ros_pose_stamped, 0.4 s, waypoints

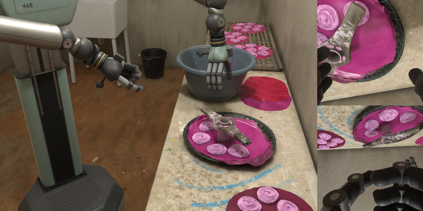R 524 170 274, 52 62 -59, -77 64 0, 0, tips 0 -1 145, 23 11 109, 0 12 109, -23 11 109. L 561 529 208, 22 3 -98, -34 94 -4, 106, tips 0 63 145, 23 -60 147, 0 -61 147, -23 -61 147. Camera 1435 -361 798, -72 48 -49, 57 82 -2
right_pose: {position: {x: 0.5236, y: 0.1702, z: 0.2744}, orientation: {x: -0.377, y: 0.808, z: 0.192, w: 0.410}}
right_gripper: {position: 0.0000}
right_thumb: {thumb_x: 0.0000, thumb_y: -0.0006, thumb_z: 0.1451}
right_index: {index_x: 0.0230, index_y: 0.0107, index_z: 0.1086}
right_middle: {middle_x: 0.0000, middle_y: 0.0116, middle_z: 0.1087}
right_ring: {ring_x: -0.0230, ring_y: 0.0108, ring_z: 0.1086}
left_pose: {position: {x: 0.5613, y: 0.5286, z: 0.2081}, orientation: {x: -0.173, y: 0.979, z: -0.003, w: 0.110}}
left_gripper: {position: 0.1059}
left_thumb: {thumb_x: 0.0000, thumb_y: 0.0628, thumb_z: 0.1448}
left_index: {index_x: 0.0230, index_y: -0.0604, index_z: 0.1470}
left_middle: {middle_x: 0.0000, middle_y: -0.0608, middle_z: 0.1470}
left_ring: {ring_x: -0.0230, ring_y: -0.0611, ring_z: 0.1469}

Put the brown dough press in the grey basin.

right_pose: {position: {x: 0.5229, y: 0.1704, z: 0.2748}, orientation: {x: -0.377, y: 0.808, z: 0.192, w: 0.410}}
right_gripper: {position: 0.0001}
right_thumb: {thumb_x: 0.0000, thumb_y: -0.0008, thumb_z: 0.1455}
right_index: {index_x: 0.0230, index_y: 0.0105, index_z: 0.1092}
right_middle: {middle_x: 0.0000, middle_y: 0.0115, middle_z: 0.1088}
right_ring: {ring_x: -0.0230, ring_y: 0.0105, ring_z: 0.1092}
left_pose: {position: {x: 0.6545, y: 0.4556, z: 0.1382}, orientation: {x: -0.164, y: 0.981, z: 0.016, w: 0.102}}
left_gripper: {position: 0.1071}
left_thumb: {thumb_x: 0.0000, thumb_y: 0.0626, thumb_z: 0.1449}
left_index: {index_x: 0.0230, index_y: -0.0607, index_z: 0.1470}
left_middle: {middle_x: 0.0000, middle_y: -0.0611, middle_z: 0.1469}
left_ring: {ring_x: -0.0230, ring_y: -0.0614, ring_z: 0.1468}
